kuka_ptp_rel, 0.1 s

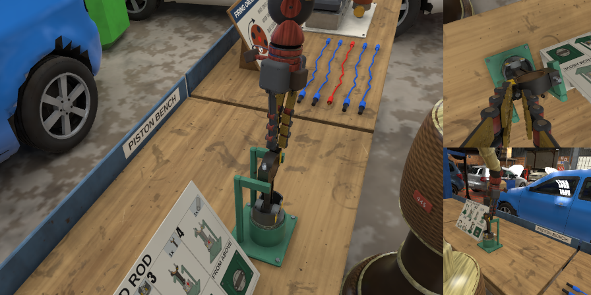R joints 16 4 32 95 15 44 -148, 571 -103 292, 13 14 -98, 83 52 19, 13. Torso joints 300. Base. Camera 845 473 814, -20 -73 -65, -95 30 -5

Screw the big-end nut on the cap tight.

PTP_REL {A1 0.20, A2 0.00, A3 -0.38, A4 0.56, A5 0.50, A6 -0.31, A7 10.99}
GRIP(5.0)
